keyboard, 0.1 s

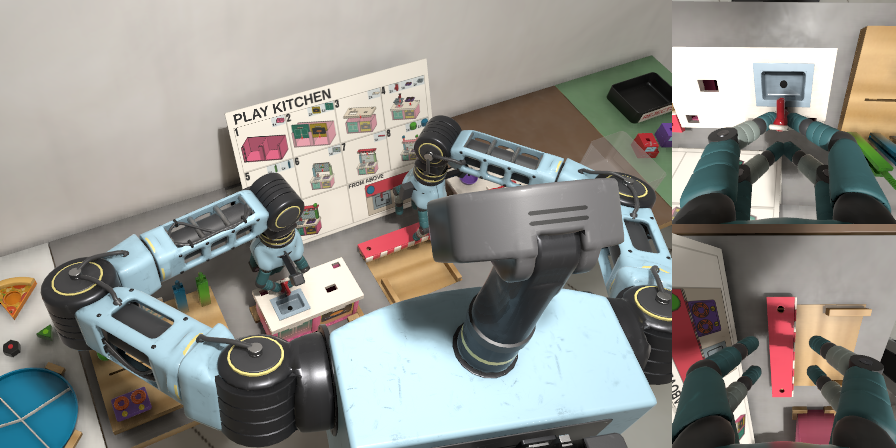R 234 1034 797, 0 100 0, 44 0 -90, 51, tips 19 -34 131, 19 34 131, -19 34 131, -19 -34 131. L -30 1009 635, 2 100 3, -89 3 -45, 6, tips 19 9 129, 19 -13 131, -19 -5 130, -19 5 130. Base. Camera 1109, 6 80 60, 100 -7 0

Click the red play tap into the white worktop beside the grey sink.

L> x6
